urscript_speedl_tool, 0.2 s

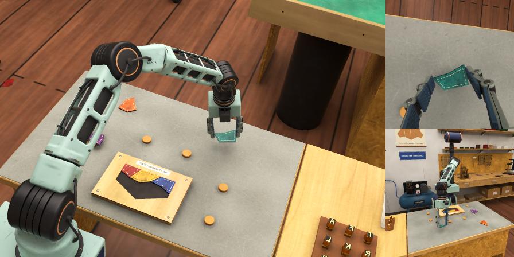R 223 1145 1124, 17 97 20, 99 -17 -1, 69. Base. Camera 1209, 7 71 70, 99 -10 0

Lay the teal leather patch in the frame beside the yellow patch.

speedl(in_tool([-0.062, -0.117, -0.101, -0.40, 0.63, 0.39]), a=5)
rq_move(139)
set_base([0.000, 0.000, 0.00])
